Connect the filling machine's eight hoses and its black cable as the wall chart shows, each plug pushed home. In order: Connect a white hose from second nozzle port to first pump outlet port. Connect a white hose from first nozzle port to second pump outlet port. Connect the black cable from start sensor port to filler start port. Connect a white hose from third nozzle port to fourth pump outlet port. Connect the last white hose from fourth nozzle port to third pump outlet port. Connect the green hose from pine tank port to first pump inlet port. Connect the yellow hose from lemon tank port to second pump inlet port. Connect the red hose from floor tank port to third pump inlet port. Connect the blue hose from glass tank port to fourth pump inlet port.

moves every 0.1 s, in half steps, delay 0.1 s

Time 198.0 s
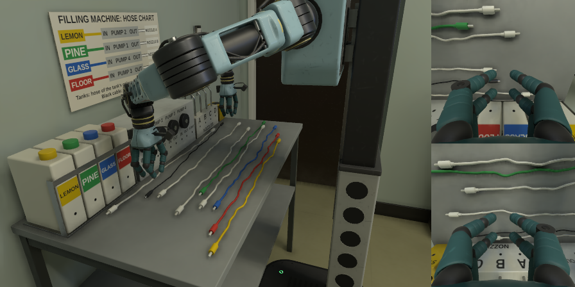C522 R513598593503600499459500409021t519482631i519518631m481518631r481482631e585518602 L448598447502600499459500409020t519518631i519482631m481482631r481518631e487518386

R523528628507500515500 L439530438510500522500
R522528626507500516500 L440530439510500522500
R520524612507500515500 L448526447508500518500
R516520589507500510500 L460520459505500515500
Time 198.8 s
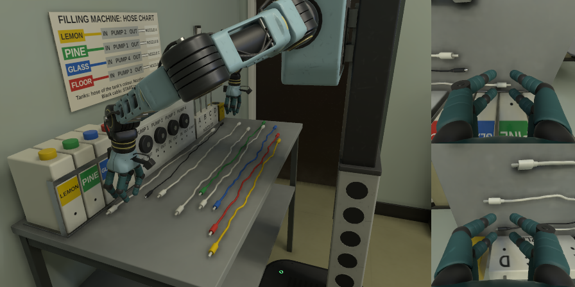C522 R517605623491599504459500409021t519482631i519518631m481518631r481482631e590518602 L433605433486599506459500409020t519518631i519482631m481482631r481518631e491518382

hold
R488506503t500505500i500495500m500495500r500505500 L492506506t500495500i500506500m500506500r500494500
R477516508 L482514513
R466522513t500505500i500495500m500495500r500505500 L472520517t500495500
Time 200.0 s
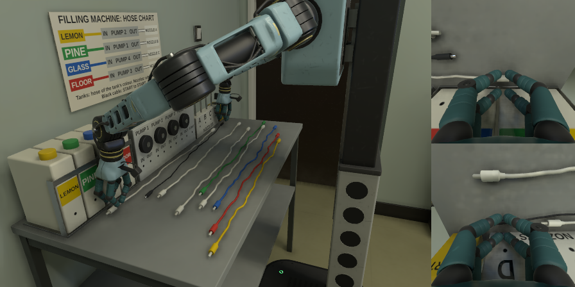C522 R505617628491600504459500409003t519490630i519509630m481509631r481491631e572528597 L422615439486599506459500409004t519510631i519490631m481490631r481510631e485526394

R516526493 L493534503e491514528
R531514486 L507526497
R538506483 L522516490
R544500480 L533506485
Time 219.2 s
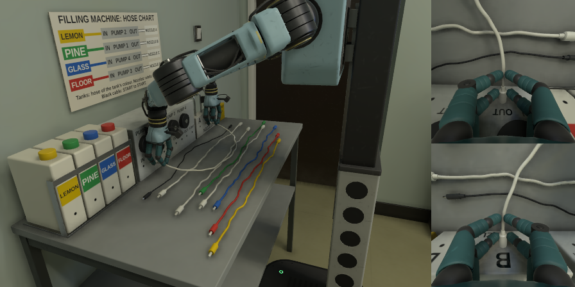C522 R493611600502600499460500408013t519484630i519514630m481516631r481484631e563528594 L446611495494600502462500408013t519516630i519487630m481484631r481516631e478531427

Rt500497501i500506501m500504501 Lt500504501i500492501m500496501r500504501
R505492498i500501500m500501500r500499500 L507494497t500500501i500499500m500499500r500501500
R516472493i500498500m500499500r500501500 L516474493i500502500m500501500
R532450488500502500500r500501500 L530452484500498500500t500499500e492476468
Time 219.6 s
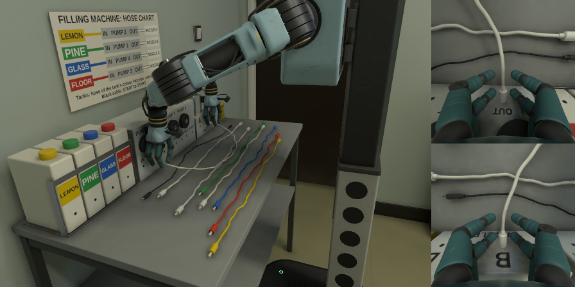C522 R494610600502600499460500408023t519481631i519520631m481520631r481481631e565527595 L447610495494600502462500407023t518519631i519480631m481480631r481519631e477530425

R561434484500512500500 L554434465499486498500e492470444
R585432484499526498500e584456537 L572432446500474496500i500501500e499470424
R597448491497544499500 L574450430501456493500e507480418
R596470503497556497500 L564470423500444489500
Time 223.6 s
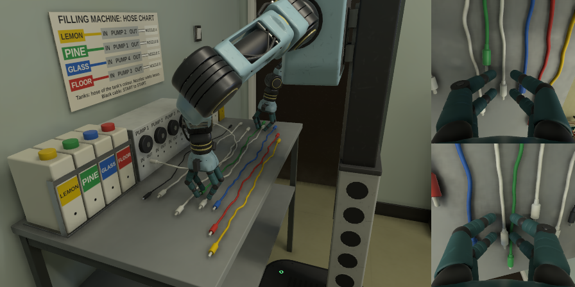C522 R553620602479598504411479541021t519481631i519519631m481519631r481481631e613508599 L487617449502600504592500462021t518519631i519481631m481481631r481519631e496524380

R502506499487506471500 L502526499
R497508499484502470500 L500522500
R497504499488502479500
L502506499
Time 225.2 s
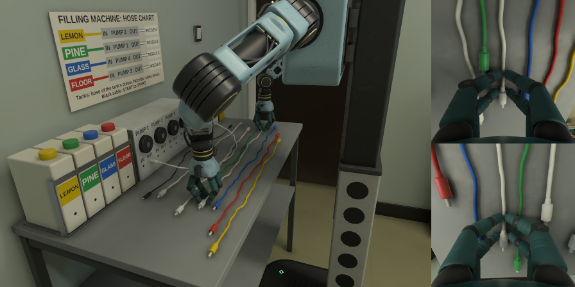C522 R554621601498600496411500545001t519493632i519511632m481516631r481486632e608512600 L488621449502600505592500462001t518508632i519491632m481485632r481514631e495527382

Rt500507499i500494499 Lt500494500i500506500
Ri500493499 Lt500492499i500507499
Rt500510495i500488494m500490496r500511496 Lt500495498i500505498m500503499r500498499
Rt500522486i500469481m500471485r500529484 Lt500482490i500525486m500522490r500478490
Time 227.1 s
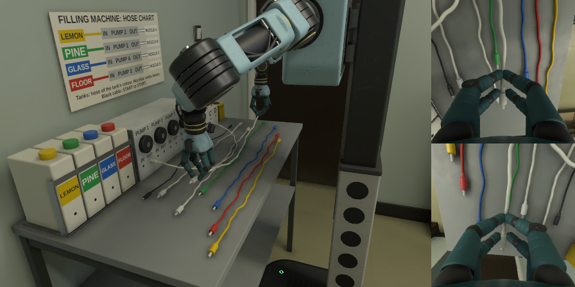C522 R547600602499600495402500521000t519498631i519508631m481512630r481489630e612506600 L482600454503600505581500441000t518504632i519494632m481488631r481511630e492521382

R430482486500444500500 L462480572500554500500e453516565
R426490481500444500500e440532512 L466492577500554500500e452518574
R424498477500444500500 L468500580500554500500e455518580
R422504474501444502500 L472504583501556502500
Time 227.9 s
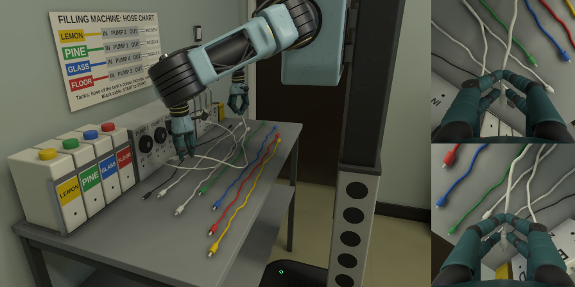C522 R521599595503600495411501455000t519499630i519508631m481512630r481489630e590517602 L471599481505600501527499404000t519504632i519494632m481488631r481511630e479527409

R446508452501446502500 L501508581503554501500t500467474
R451510450501444502500t499531476 L507510580503554501500
R452512451500444500500e438514489 L509512579501554502500
R447518456500446500500e434518484 L503518580501554502500
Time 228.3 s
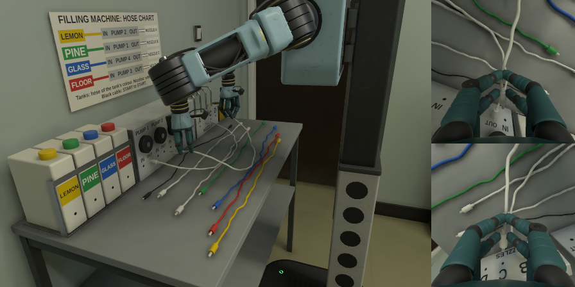C522 R511601587504600496430500429000t519499630i519508631m481512630r481489630e580521601 L471600496506600500495500400000t519504631i519494632m481488631r481511630e477529423

R433530469500450500500e423524475 L482530576501550502500
R423544484501456502500e415532466 L460544571501544502500
R425546499501466502500 L450546555503532501500
R439538506501478502500 L455540536503520501500
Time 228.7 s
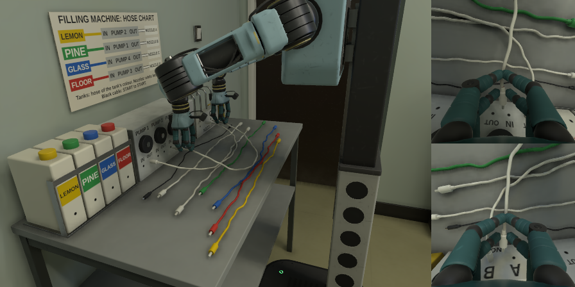C522 R502605583506600497451500413000t519499630i519508631m481512630r481489630e570525597 L468605508505600498469500405000t519504631i519494632m481488631r481511630e478530435

R465522505 L471524518503510501500
L487510506501504502500
R500500500
R502498499501500502500
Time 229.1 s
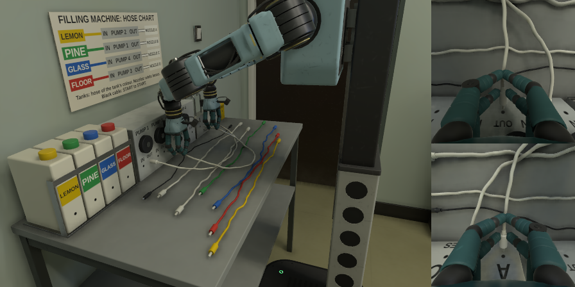C522 R493611583505600498460500408000t519499630i519508631m481512630r481489630e562528593 L462610513505600498460500409000t519504631i519494632m481488631r481511630e480532444

hold
hold
hold
hold
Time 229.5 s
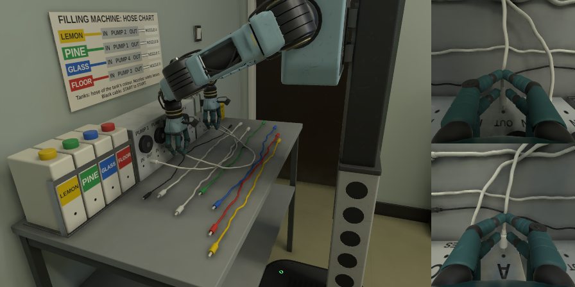C522 R493611584505600498460500408000t519499630i519508631m481512630r481489630e562528593 L462610513505600498460500408000t519504631i519494632m481488631r481511630e480532444

hold
hold
R501498497
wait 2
R495500502500496500500 L496502500
R489502505500492500500 L489506500
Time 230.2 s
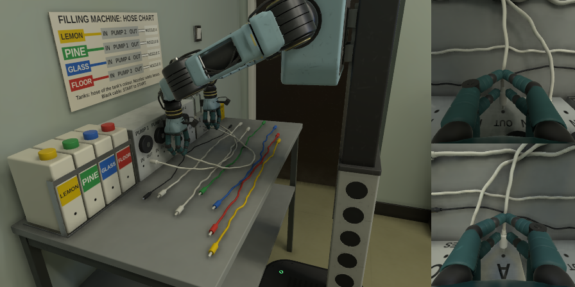C522 R493611584505600498460500408000t519499630i519508631m481512630r481489630e562528593 L462610513505600498460500408000t519504631i519494632m481488631r481511630e480532444

R485500507 L487506501
R489500505 L488502503
R491498504 L491498504
R492498501 L493498503
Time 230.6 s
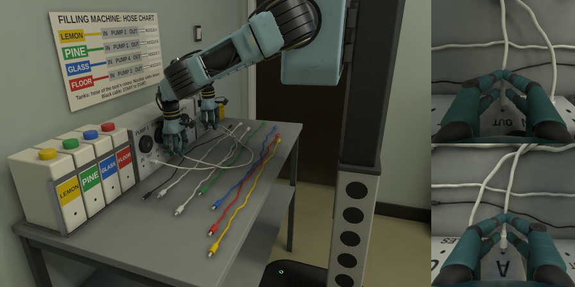C522 R491611585505600498463500407000t519499630i519508631m481512630r481489630e560528592 L459611514505600498460500408000t519504631i519494632m481488631r481511630e481532446

R490498502 L492498501
R490498502 L490498502
hold
hold
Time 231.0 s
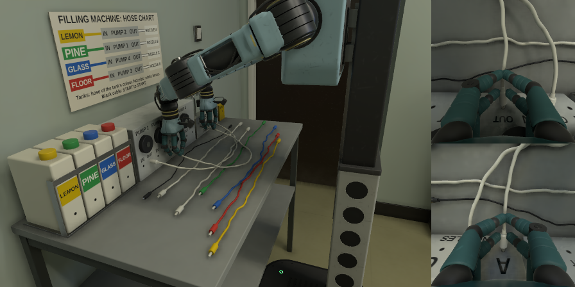C522 R490611586505600498463500407000t519499630i519508631m481512630r481489630e558528591 L458611514505600498460500408000t519504631i519494632m481488631r481511630e482532447

hold
R496498500502500504500 L495500498503500507500
R494496501 L493500499507500515500
R492496501502500505500 L491498500508500518500
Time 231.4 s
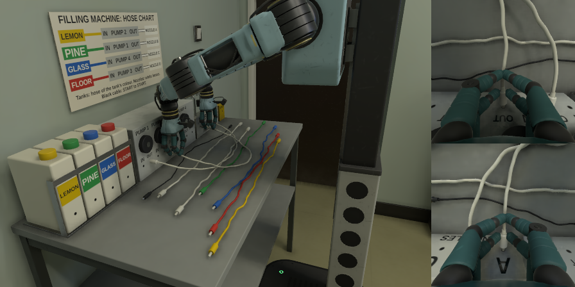C522 R489611586504600498463500407000t519499630i519508631m481512630r481489630e558528591 L458611514502600499460500409000t519504631i519494632m481488631r481511630e481532446

R488496503502500505500t500530476 L490498502508500518500
R485496505502500505500 L486498504
R483496506 L483496506
R481496506 L479496507
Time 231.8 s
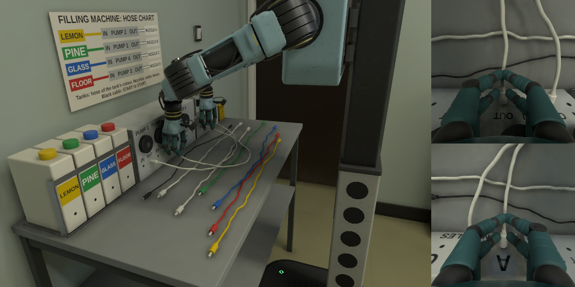C522 R488611586503600499463500407000t519499630i519508631m481512630r481489630e558528591 L457612515495600502459500409000t519504631i519494632m481488631r481511630e481532444

R477498508 L475496509
hold
hold
hold
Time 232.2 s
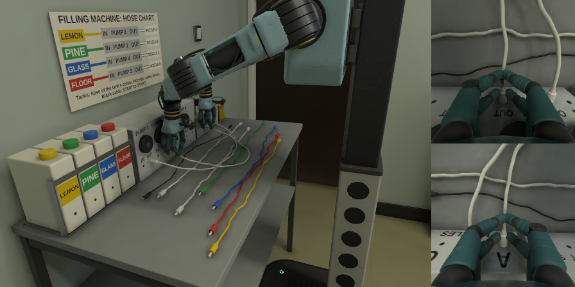C522 R487611587503600499463500407000t519500630i519508631m481512630r481489630e556529590 L456611515495600502459500409000t519504631i519494632m481488631r481511630e481532446

hold
hold
R496498500t500527480i500459465m500460469r500540468 L494498501t500470478i500542463m500542467r500460468
R501498497t500511491i500475483m500475485r500525485 L501498497t500486490i500524483m500526485r500475486e492492488
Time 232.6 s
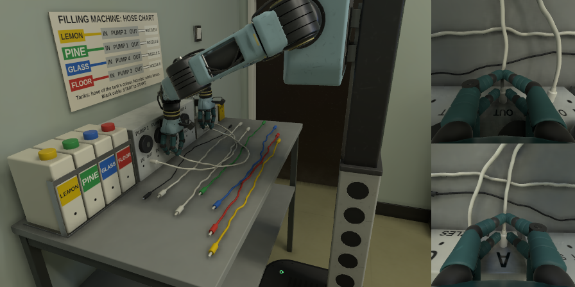C522 R487611587503600499463500407000t519499630i519508631m481512630r481489630e556529590 L456611515495600502459500409000t519504631i519494632m481488631r481511630e481532446

R503498497t500490500i500500497m500497498r500502498 L503498497t500507498i500498497m500503498r500498498
Rt500482501i500510500m500506501r500493501 Lt500514500i500488500m500494501r500507501
Rt499482502i500511501m500507501r500492501 Lt500515500i500485500m500493500r500508500
Rt500488502i500512502m500506501r500492501 Lt500512501i500484501m500493500r500507500
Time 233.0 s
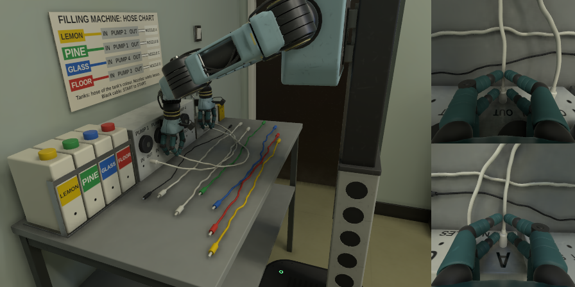C522 R487611587502600499463500407013t519485631i519513630m481516631r481484631e558528591 L456611515494600503460500408012t519515631i519487631m481484631r481516631e480531444

Rt500496500i500506501r500496500 Lt500504500i500493500m500496500r500504500
R505494498t500501500i500502500m500501500r500499500 L505496496t500499500i500499500m500499500r500501500
R513476494t500501500m500499500r500501500 L512478492m500501500
R526456489 L524458485r500499500
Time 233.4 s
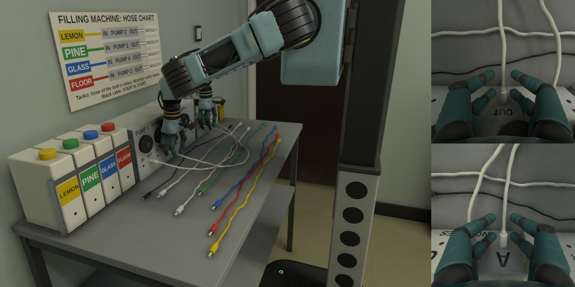C522 R488610587502600499463500407021t519481631i519519631m481519631r481481631e559528592 L456610515494600503460500409022t519519631i519480631m481480631r481519631e480531443

R550440484 L543440470
R573436487 L557434452
R591448503 L558448428
R597466520e583466533 L548468412
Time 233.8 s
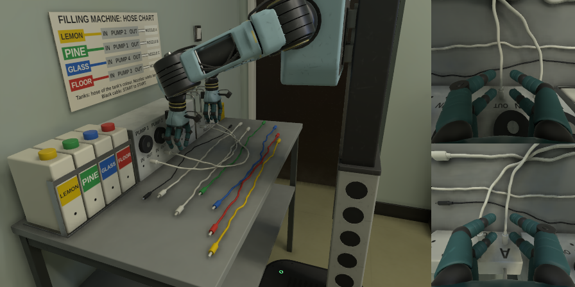C522 R498600585501600500463500407021t519481631i519519631m481518631r481481631e570523598 L464600508493600503460500409021t519518631i519481631m481481631r481519631e476527432

R585484528 L535488416
R564494526 L524496432499500498500
R538500516 L512500458
L505500478
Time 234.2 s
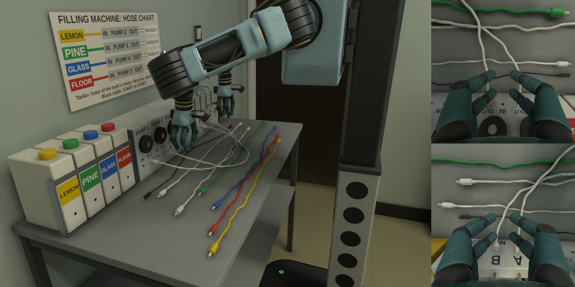C522 R509598589501600500463500407021t519481631i519519631m481518631r481481631e580519601 L469598497493600504460500409021t519518631i519481631m481481631r481519631e476526422

hold
hold
R502498499
Lt500501501r500500501
Lt500507503i500494503m500493503r500507503
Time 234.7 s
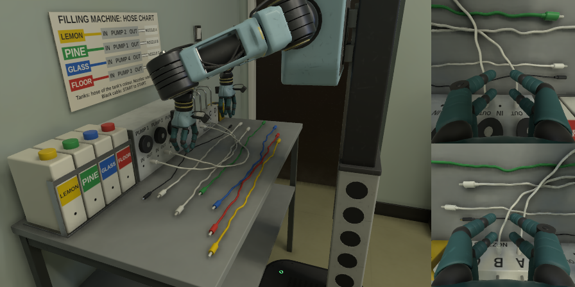C522 R511598590502600499463500407021t519481631i519519631m481518631r481481631e582519602 L469599496494600503460500409021t519518631i519481631m481481631r481519631e476526419

Lt500522504i500478504m500478504r500522504
Lt500534502i500463502m500462502r500537502
Lt500540498i500459498m500459498r500541498
hold
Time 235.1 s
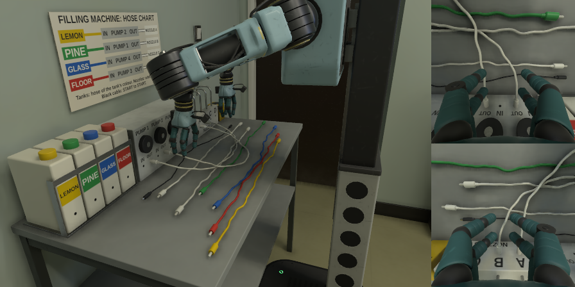C522 R511598590502600499463500407021t519481631i519519631m481518631r481481631e582519602 L469599496494600503460500409070t519544635i519458635m481457635r481542635e476526419

Lr500517496
Li500493498m500493498
hold
hold
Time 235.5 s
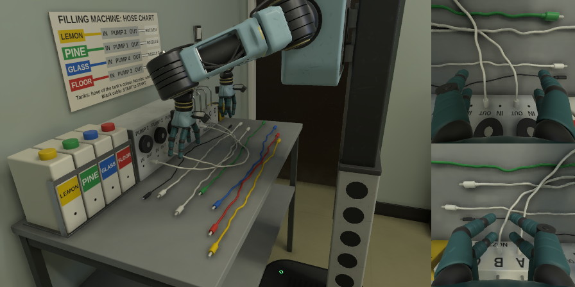C522 R511598590502600499463500407021t519481631i519519631m481518631r481481631e582519602 L469599496494600503460500409112t519565632i519435631m481435631r481565631e476526419

Rt500493502i500507502m500507502r500493502 Li500499500
Rt500478504i500522504m500522504r500478504
Rt500464502i500538502m500538502r500462502
Rt500463498i500541498m500541498r500459498
Rt500472496i500531496m500531496
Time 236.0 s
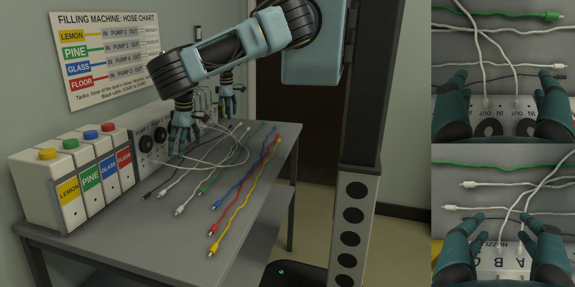C522 R511598590502600499463500407071t519455635i519542635m481542635r481457635e582519602 L469599496494600503460500409112t519565632i519434631m481434631r481566631e476526419

Rr500483496
hold
hold
R500498491500510500500t500505500i500494500m500494500r500505500 L494498476499490498500t500495500i500506500m500505500r500494500
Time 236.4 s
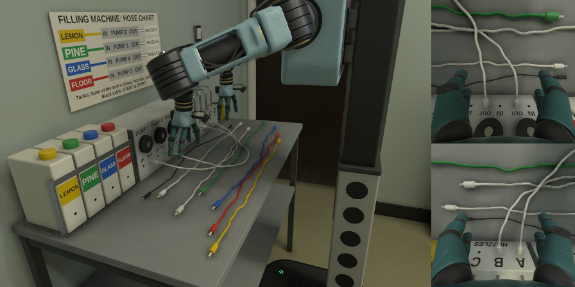C522 R511598590502600499463500407112t519434631i519566631m481565631r481435631e582519602 L469599496494600503460500409112t519565632i519434631m481434631r481566631e476526419

R499498483500522500500t500512500i500488500m500488500r500512500 L483498453500478496500t500489500i500512500m500512500r500488500
R497496473499536498500i500488500m500488500 L470498419499464494500r500488500e508486435
R494496468499548498500t500510500i500489500m500489500r500511500 L462498396501452493500t500490500i500511500m500511500r500488500e514480419
R493496464499554498500t500511500i500489500m500489500r500510500 L453498381501446493500t500490500i500511500m500510500r500489500
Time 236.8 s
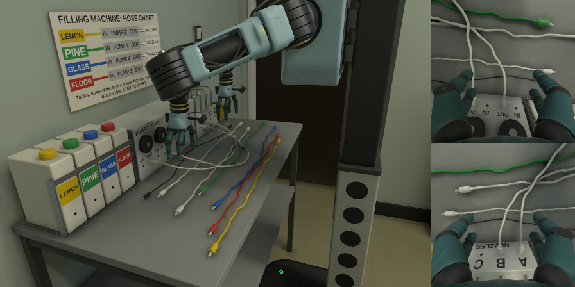C522 R510598587502600498447500415091t519446631i519554631m481553631r481446632e581520601 L465598485496600502477501403092t519554632i519446631m481446632r481553631e477524410

R491498465499558498500t500511497i500488496m500489497r500511498 L449498376500442491500t500490500i500511499m500511499r500488496
R489502466497560499500t500510493i500488492m500489493r500510494 L443500374499440492500t500490494i500511494m500511494r500488490
R485504467497560499500t500513485i500486485m500487486r500511487 L442502375499438492500t500490488i500511488m500511488r500485485
R482506469498560501500t500515483i500485483m500485483r500516482 L438506377499438494500t500484482i500516482m500516482r500485484
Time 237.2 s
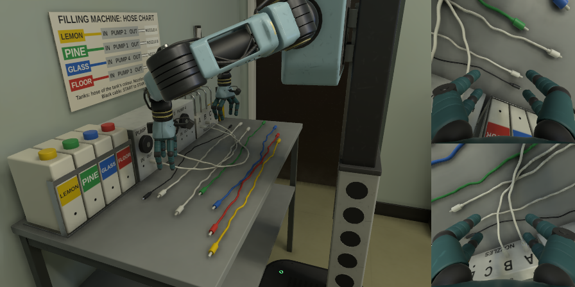C522 R508598581502600497421500439063t519460625i519539625m481540626r481459627e578521600 L456598463500600502512502401066t519541627i519459627m481459627r481539624e483521394

R478506470498560501500t500513486i500487486m500487485r500514485 L435508376499440494500t500486485i500514485m500514485r500488487
R477508473500562500500t500509490i500490490m500490489r500511488 L432508377500440496500t500489489i500511488m500511488r500491490
R475510474499562498500t500509495i500491494m500491493r500509493 L429510376500440496500t500492493i500509492m500509492r500492494
R472512477500560500500t500508498i500491497m500491497r500508496e468512488 L425512378499438498500t500492497i500508496m500508496r500491497
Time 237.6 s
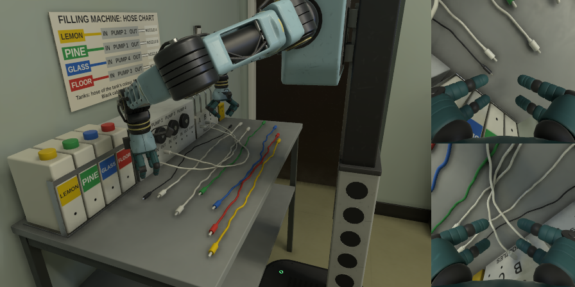C522 R503600576502600496404500472034t519475610i519525610m481526611r481473611e574524599 L444600442503600503547501412036t519526611i519474611m481474611r481525610e488518385

R470516478498560501500t500504499i500497498m500497498r500508498 L423514379499438498500t500497499i500508498m500508498r500497499
R469518479499560503500t500503500i500496499m500495499r500504499 L422516380499440498500t500495499i500504499m500504499r500495499
R468518482498560501500t500502499m500497498r500503498 L420518380500440500500i500503498m500503498r500497498e493500508
R467518484500556500500t500505497i500492496m500491496r500507496 L421520388498444501500t500493496i500508495m500508495r500490495e484508523
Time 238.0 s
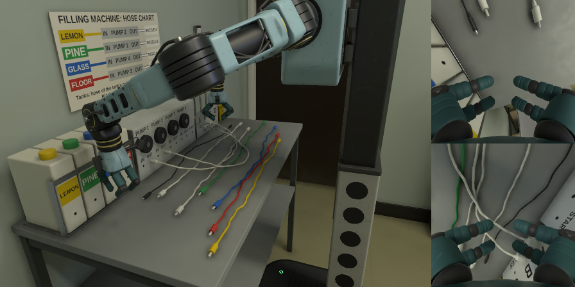C522 R498603572500600495400500507023t519481609i519520609m481520609r481480609e569527596 L430603421504600505575500434023t519520609i519480609m481480609r481520609e489518384

R468518488500552500500t500502499i500497499m500497499r500503499 L426518399498448501500t500498499i500504498m500504498r500497498
R475516489501542502500t500505498i500493497m500493497r500508497 L442514419498458501500t500500501i500500501m500500501r500501501
R483512492501532502500t500498502i500502502m500503502r500498502 L458510440499470503500t500502502
R491506495501518502500 L478504466497482503500
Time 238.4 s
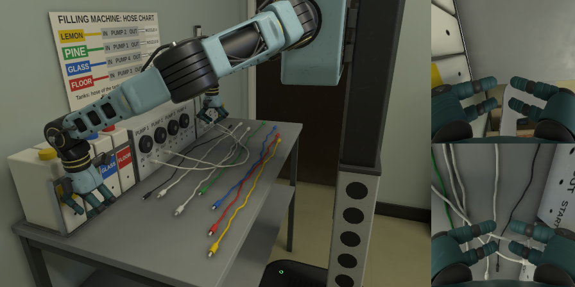C522 R493606570499600495406501534014t519485607i519514607m481514606r481486607e565530593 L419606406503600506590499457019t518518609i519483608m481483608r481517608e486520389

hold
hold
hold
hold
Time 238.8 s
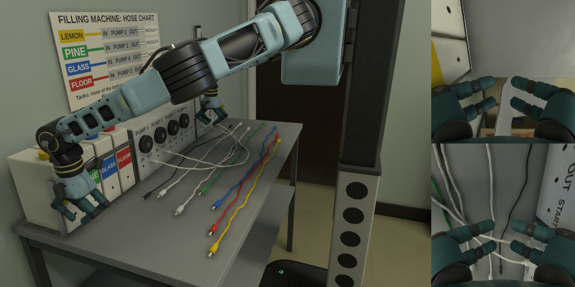C522 R492606570498600495407500537020t519481609i519518609m481518609r481482609e564530593 L417606404502600505592500461020t518518609i519482609m481482609r481518609e486521390

hold
R503500503 L502498504
R504500505
hold
L503496503
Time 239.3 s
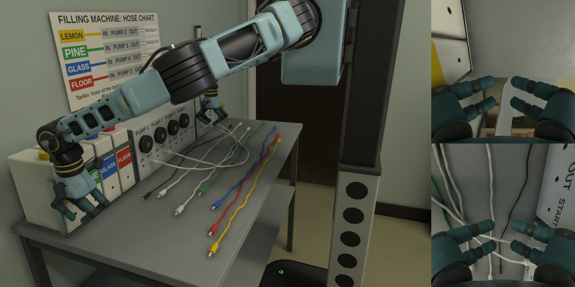C522 R492606570498600495407500537020t519481609i519518609m481519609r481482609e564530593 L417606404502600505592500460020t518518609i519482609m481482609r481519609e486521390

hold
hold
hold
B500497500
B500487500
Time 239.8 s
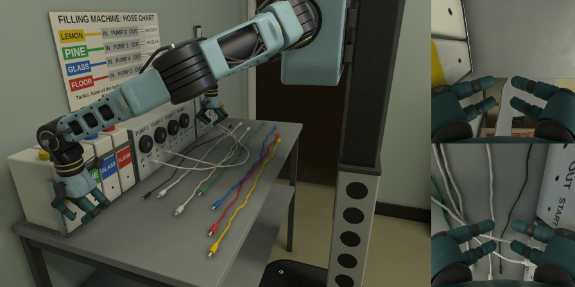C522 R492606571498600496407500537020t519481609i519518609m481519609r481482609e564530593 L417606405502600505592500460020t518518609i519482609m481482609r481519609e486521390

B499474501
B499461501
B499450501
B499442501
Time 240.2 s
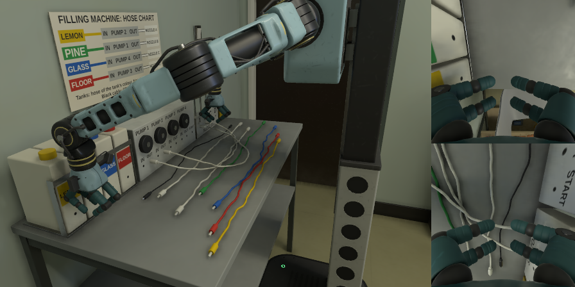C522 R498606584498600496407500537020t519481609i519518609m481519609r481482609e571530607 L424606418502600505592500460020t518518609i519482609m481482609r481519609e493520403

L503498501500500500500 B499437501
B499437501
B499440501
B499447501
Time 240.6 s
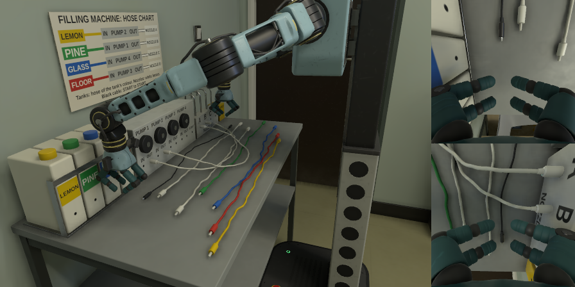C522 R509606608498600495407500537020t519481609i519518609m481519609r481482609e581530631 L435606442502600505592500461020t518518609i519482609m481482609r481519609e504521427

B499456501
B500468501
B500482501
hold
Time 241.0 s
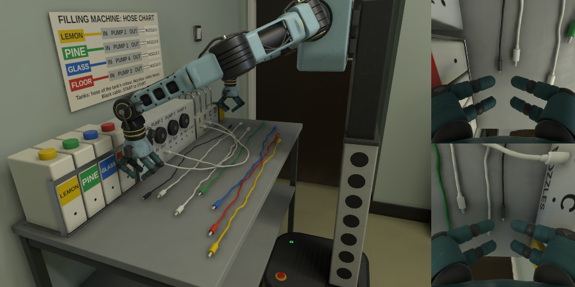C522 R515606621498600495407500536020t519481609i519518609m481519609r481482609e587530644 L442606455502600504592500461020t518518609i519482609m481482609r481519609e510521440

hold
hold
hold
hold
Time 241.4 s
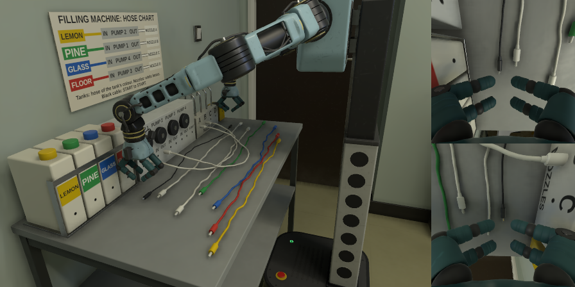C522 R515606620498600496407500536020t519481609i519518609m481519609r481482609e587530644 L441607453502600505592500461020t518518609i519482609m481482609r481519609e510521439

hold
hold
hold
R497514488 L505514511
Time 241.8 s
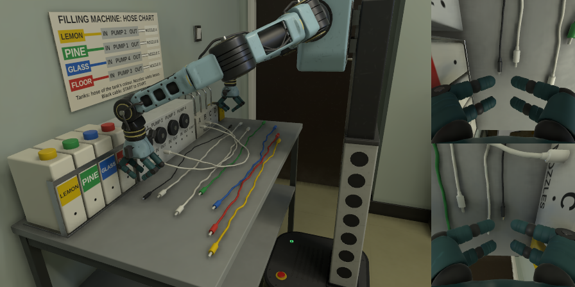C522 R515606620498600495407500536020t519481609i519518609m481519609r481482609e587530644 L441606454502600505592500461020t518518609i519482609m481482609r481519609e510521440

R493528479 L509528525500502500500
R491544469 L512542538
R488552464 L515548544500504500500
R487556460 L515554548500504500500
